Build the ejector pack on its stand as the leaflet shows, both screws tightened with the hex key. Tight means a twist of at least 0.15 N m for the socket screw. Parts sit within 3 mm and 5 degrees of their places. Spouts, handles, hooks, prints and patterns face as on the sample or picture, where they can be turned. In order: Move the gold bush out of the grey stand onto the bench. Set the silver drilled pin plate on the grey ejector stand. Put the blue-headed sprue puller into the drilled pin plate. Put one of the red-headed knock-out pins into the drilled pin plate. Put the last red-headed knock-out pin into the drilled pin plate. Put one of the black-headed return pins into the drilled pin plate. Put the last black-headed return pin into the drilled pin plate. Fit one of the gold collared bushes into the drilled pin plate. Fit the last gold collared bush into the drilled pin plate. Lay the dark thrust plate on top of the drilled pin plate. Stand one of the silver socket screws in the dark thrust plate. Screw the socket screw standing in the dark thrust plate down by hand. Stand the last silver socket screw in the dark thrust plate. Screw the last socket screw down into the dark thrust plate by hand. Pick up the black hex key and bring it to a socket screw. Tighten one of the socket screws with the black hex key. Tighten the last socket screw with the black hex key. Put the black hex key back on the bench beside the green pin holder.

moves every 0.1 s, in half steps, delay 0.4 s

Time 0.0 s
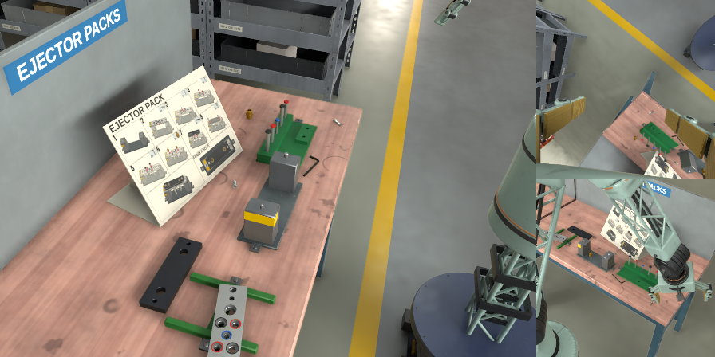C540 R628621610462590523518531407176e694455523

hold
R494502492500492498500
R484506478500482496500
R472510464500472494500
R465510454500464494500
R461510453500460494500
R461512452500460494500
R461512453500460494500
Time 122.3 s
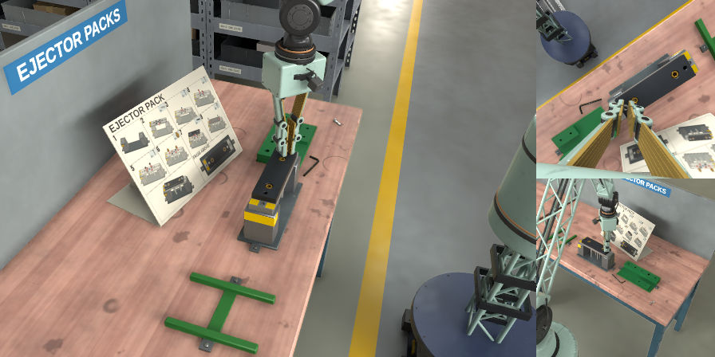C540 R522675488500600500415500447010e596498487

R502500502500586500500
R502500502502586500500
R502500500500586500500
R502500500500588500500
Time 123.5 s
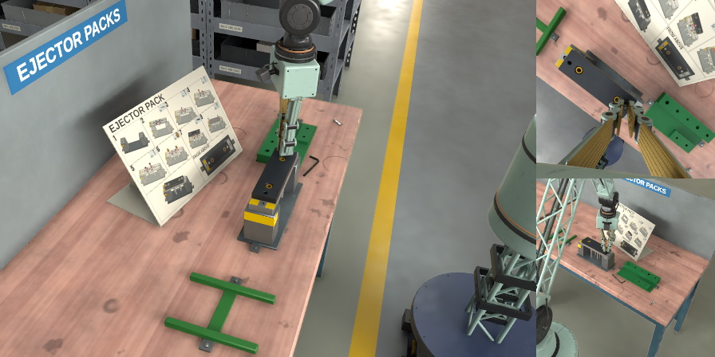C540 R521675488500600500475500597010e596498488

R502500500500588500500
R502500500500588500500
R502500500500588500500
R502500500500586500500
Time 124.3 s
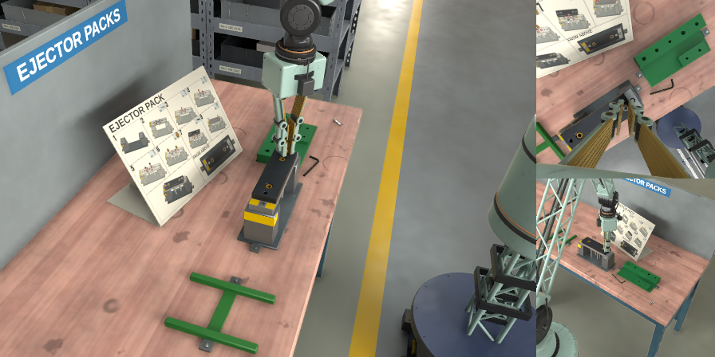C540 R522675488500600500588500547010e596498487

R500500500500588500500
R500500500500586500500
R500500500500586500500
R500500500500588500500
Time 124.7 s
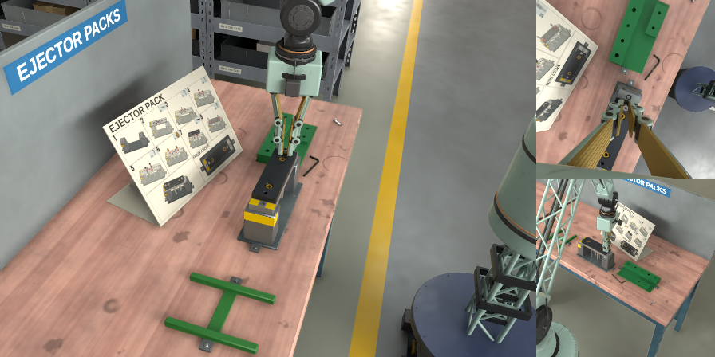C540 R522675488500600500599500487010e596498487

R500500500500588500500
R500500500500576500500
R500500500500556500500
R500500500500534500510
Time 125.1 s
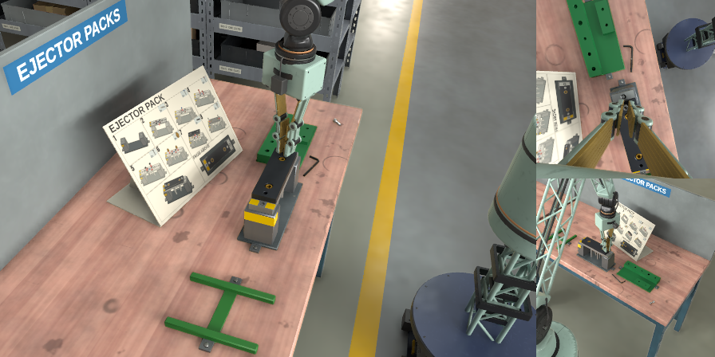C540 R522675488500600500573500432010e596498487

R500500500500516500509
R500500500500506500500
R500500500500502500500
hold
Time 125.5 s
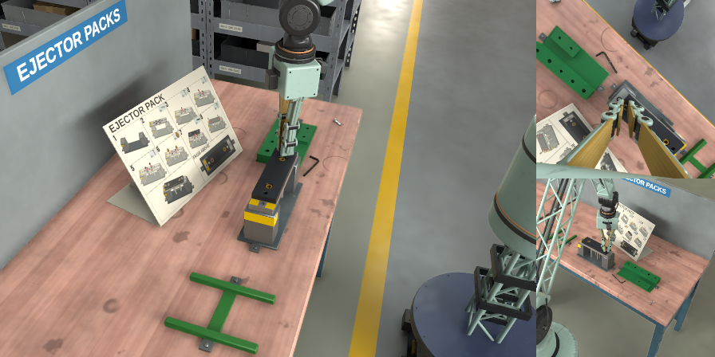C540 R522675488500600500532500405010e596499487

hold
hold
hold
R500500500500466500500
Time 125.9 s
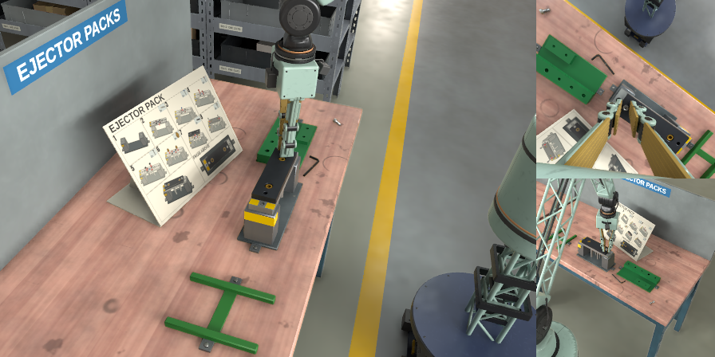C540 R522675488500600500520500402020e596498487

R500500500500432500500
R500500500500414500500
R500500500500412500500
R500500500500412500500
R500500500500412500500
R500500500500412500500
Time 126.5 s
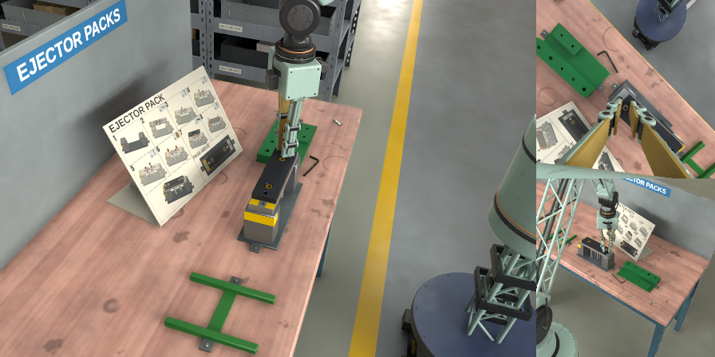C540 R522675488500600500535500406020e596498487

R500500500500414500500
R500500500500414500500
R500500500500412500500
R500498500500412500500
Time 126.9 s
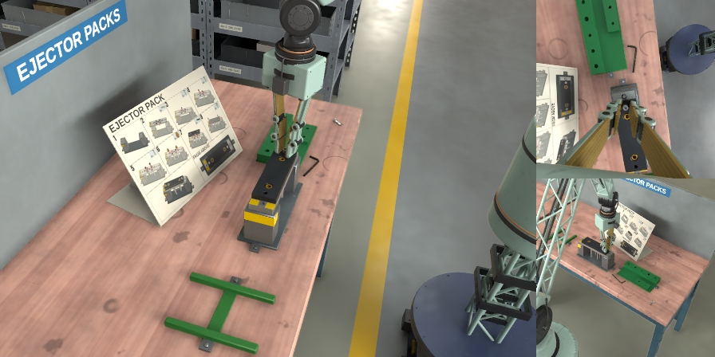C540 R522675488500600500583500444020e596498487

R500498500500414500500
R500500500500414500500
R500500500500414498500
R500500500500412498500
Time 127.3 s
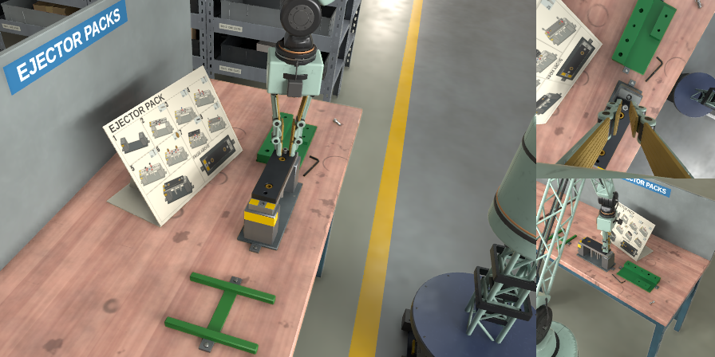C540 R522675488500600500600500503020e596498487

R500500500500414500500
R502500500500414500500
R500500500500414500500
R500500500500412500500
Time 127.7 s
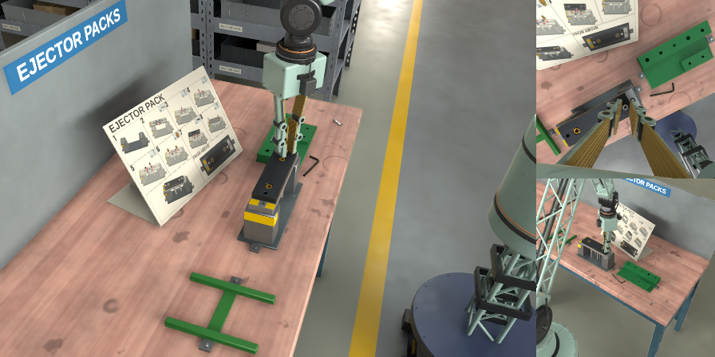C540 R522675488500600500574500567020e596498487

R500500500500412500500
R500500500500412500500
R500500500500414500500
R500500500500414500500
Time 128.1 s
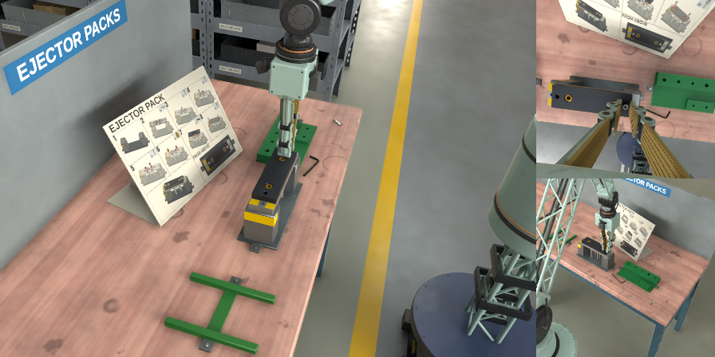C540 R522675488500600500521500598020e596498487

R500500500500414500500
R500500500500412500500
R500500500500412500500
R500500500500412500500
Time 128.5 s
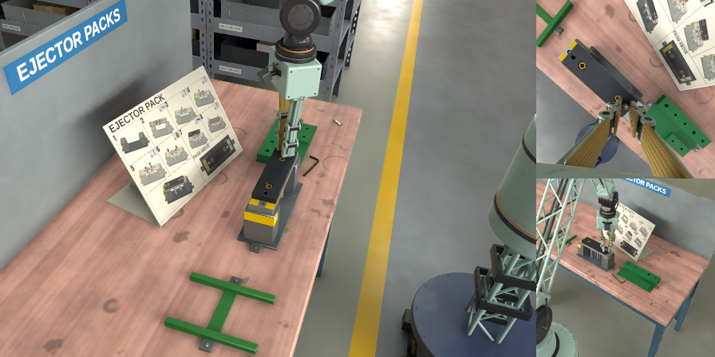C540 R522675488500600500467500594020e596498487

R500500500500414500500
R500500500500414500500
R500500500500412500500
R500500500500412500500
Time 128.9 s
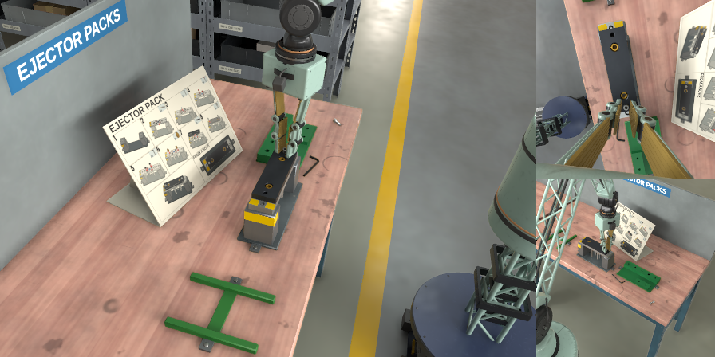C540 R522675488500600500414500550020e596498487

R500500500500414500500
R500500500500414500500
R500498500500414500500
R500500500500412500500
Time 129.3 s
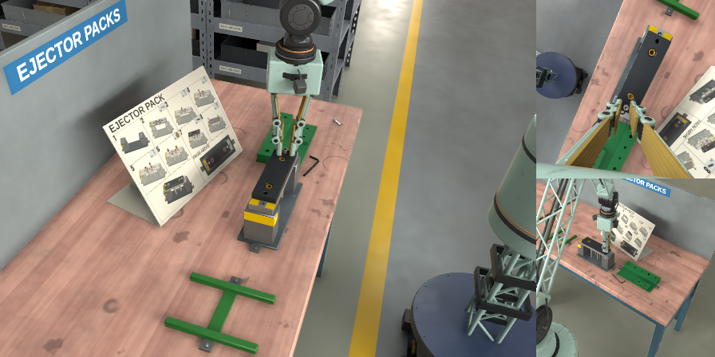C540 R522675488500600500400500491020e596498487

R500500500500412500500
R500500500500420500500
R500500500500442500500
R500500500500464500481
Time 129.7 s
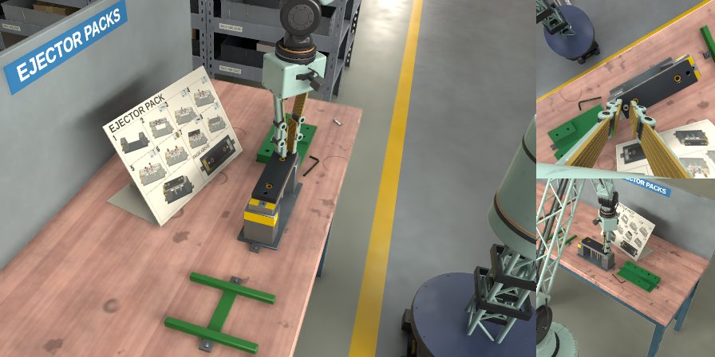C540 R522675488500600500420500440020e596498487

R500500500500480500500
R500500500500500500500
R500500502500538500500
R500500502500570500500
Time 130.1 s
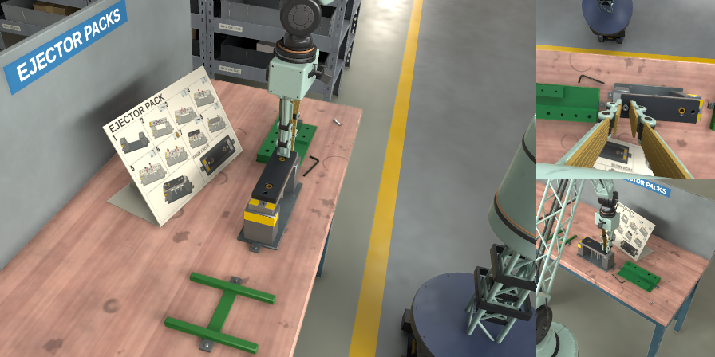C540 R522674488500600500470500405020e596498487

R500500500500586500500
R500500500500590500500
R500500500500590500500
R500500502500588500500
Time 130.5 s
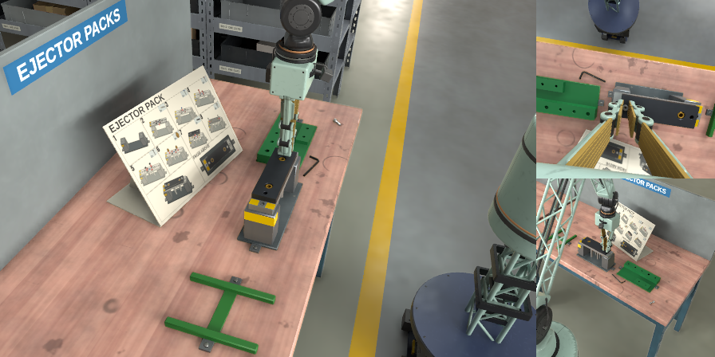C540 R522675488500600500469500405012e596498487

R500500502500586500500
R500500502500586500500
R502500502500586500500
R502500502500586500500
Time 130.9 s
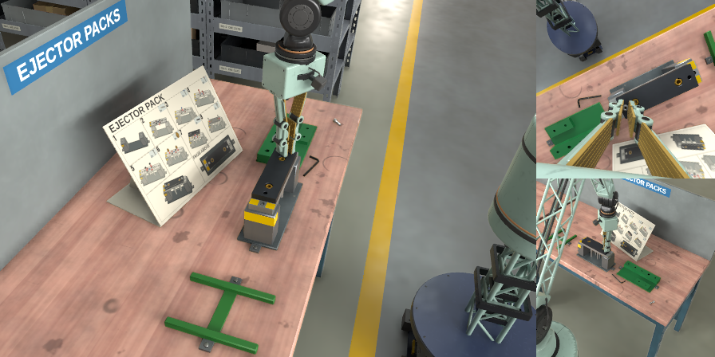C540 R522675488500600500419500442011e596498487

R502500502500588500500
R502500502500588500500
R502500502500588500500
R502500502500586500500
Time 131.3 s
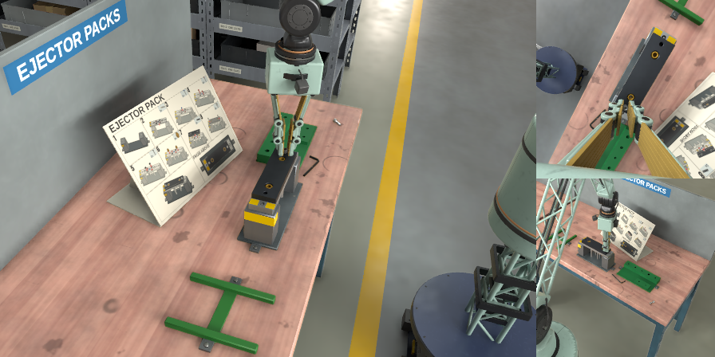C540 R521675488500600500400500499011e596498487

R502500502500586500500
R504500502500588500500
R504500502500588500500
R504500502500588500500
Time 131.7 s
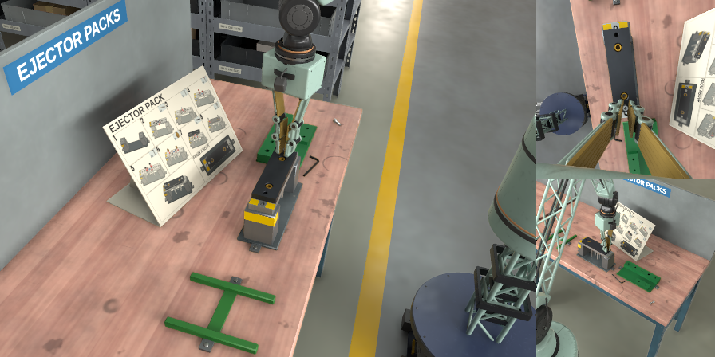C540 R521675488500600500419500558011e596498487

R504500500500586500500
R504500500500586500500
R504500500500586500500
R504500500500588500500
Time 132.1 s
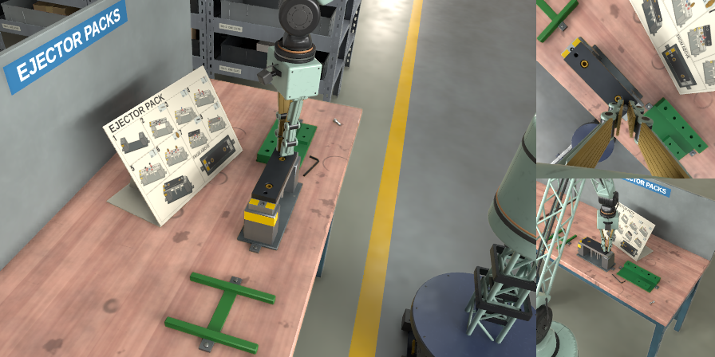C540 R521675488500600500468500595011e596498488

R504500500500588500500
R504500500500588500500
R504500500500586500500
R502500500500586500500
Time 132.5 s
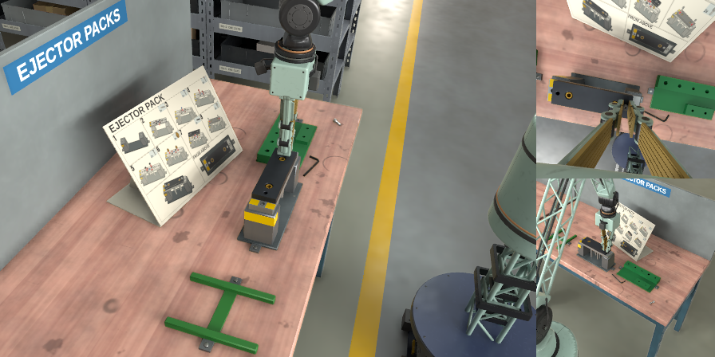C540 R521675488500600500529500596011e596498488

R502500498500588500500
R502500498500588500500
R502500498500586500500
R502500500500586500500
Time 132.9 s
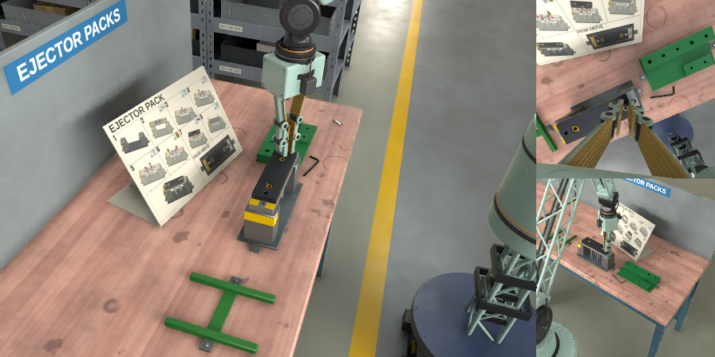C540 R521675488500600500580500560011e596498488

R502500500500588500500
R500500498500588500500
R500500498500586500500
R500500500500586500500
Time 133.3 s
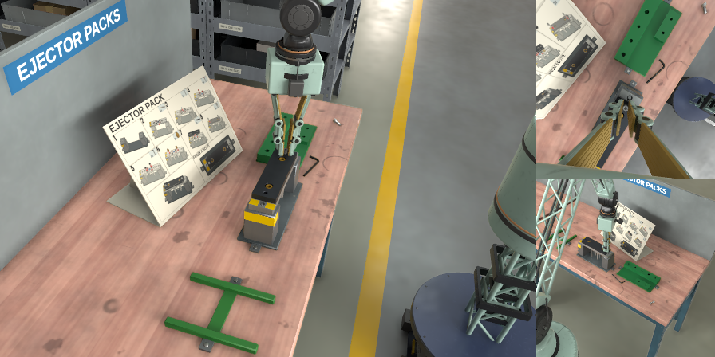C540 R522675488500600500600500502011e596498488

R500500500500588500500
R500500500500588500500
R500500500500576500500
R500500500500554500500
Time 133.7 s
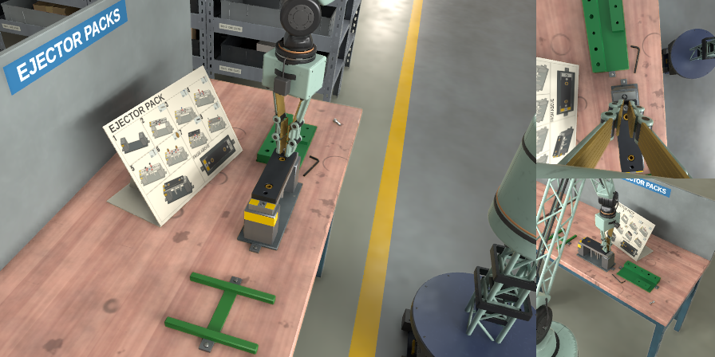C540 R522675488500600500582500443011e596498487

R500500500500534500510
R500500500500518500508
R500500500500508500500
R500500500
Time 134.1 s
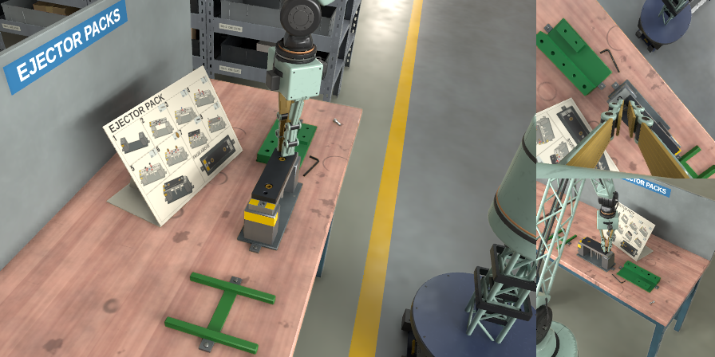C540 R522675488500600500536500407011e596498487

hold
hold
hold
hold
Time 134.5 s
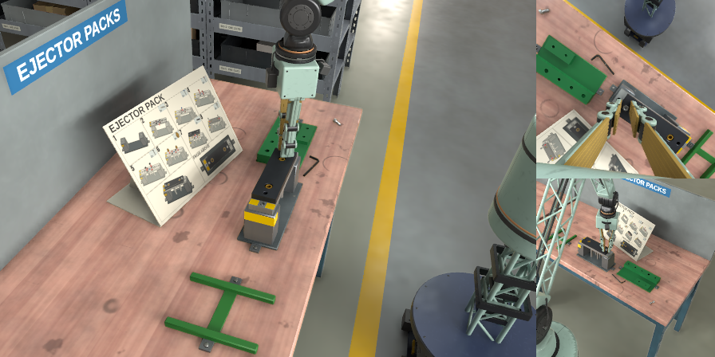C540 R522675488500600500519500402019e596498487

R500500500500466500500
R500500500500430500500
R500500500500412500500
R500500500500412500500
R500500500500412500500
R500500500500412500500
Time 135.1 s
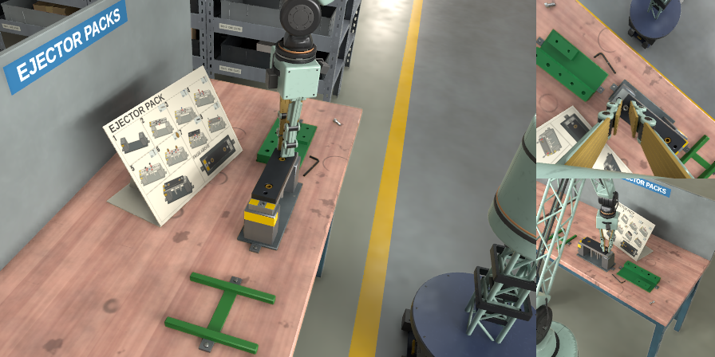C540 R522675488500600500534500406020e596498487

R500500500500414500500
R500500500500414500500
R500500500500412500500
R500498500500412500500
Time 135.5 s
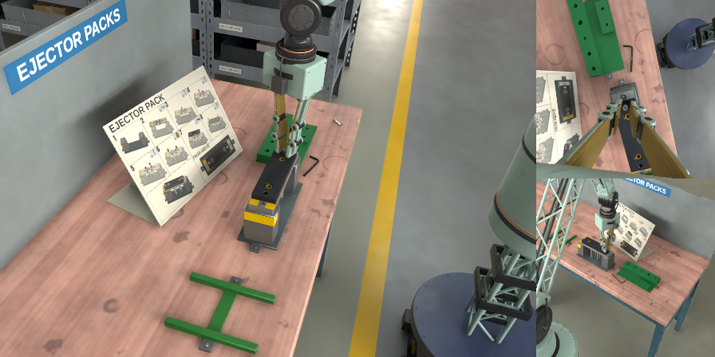C540 R522675488500600500583500444020e596498487

R500498500500414500500
R500500500500414500500
R500500500500412500500
R500500500500412500500
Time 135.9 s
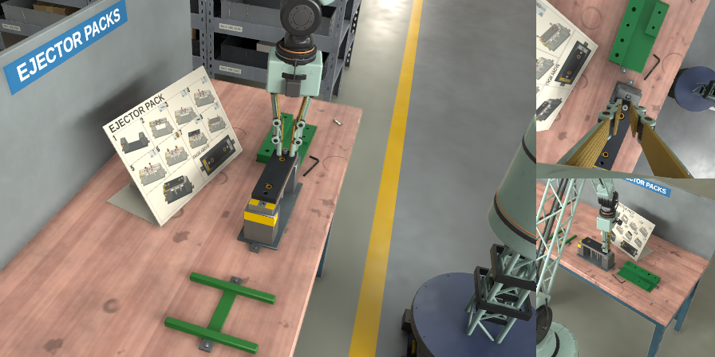C540 R522675488500600500600500503020e596498487

R500500500500414500500
R498500500500414500500
R498500500502412500500
R500500500502414500500
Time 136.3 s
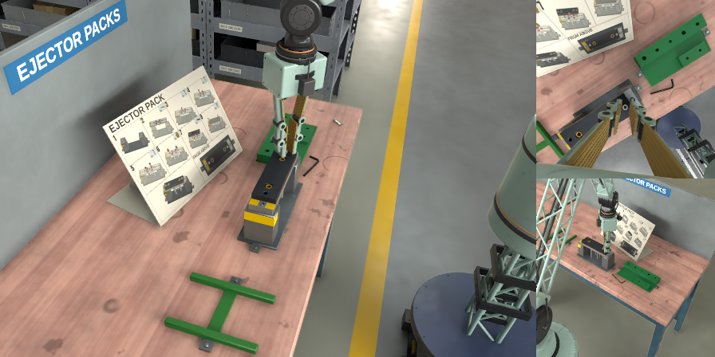C540 R522675488500600500579500561020e596498487

R502500500500414500500
R500500502500414498500
R500500502500412498500
R500500498500412500500
